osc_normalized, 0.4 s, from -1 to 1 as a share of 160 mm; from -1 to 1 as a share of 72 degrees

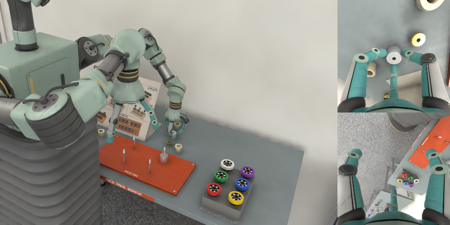R 383 15 445, 0 0 -100, 0 100 0, 142, tips 0 -82 147, 71 41 147, -71 41 147. L 266 598 34, 0 0 -100, 11 -99 0, 38, tips 0 27 146, 23 -13 146, -24 -13 146. Base. Camera 830 -643 971, -37 77 -52, 88 47 6

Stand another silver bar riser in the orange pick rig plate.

[0.000, 0.000, 0.000, 0.000, 0.000, 0.000, -1.00, 0.000, 0.000, 0.000, 0.000, 0.000, 0.000, 0.000, 0.000, 0.000, 0.000, -0.001, -0.020, 0.000, 0.000, 0.000, 0.77, 0.000, -0.026, -0.021, -0.043, 0.026, -0.030, 0.043, 0.025, -0.030, 0.000, 0.000, 0.000]
